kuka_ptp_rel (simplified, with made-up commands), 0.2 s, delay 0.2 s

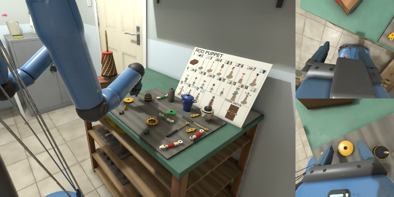R joints -11 7 92 27 -74 132, 548 -27 48, 33 50 -80, 84 -55 0, 75. L joints 4 -7 126 3 -105 -9, 424 232 108, 25 -3 -97, -9 -100 0, 94. Torso joints 673. Base. Camera -197 -653 520, 74 50 -45, 56 -83 0

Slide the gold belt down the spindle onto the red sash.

R: PTP_REL {A1 -0.25, A2 0.31, A3 -1.75, A4 0.12, A5 1.39, A6 -0.46}
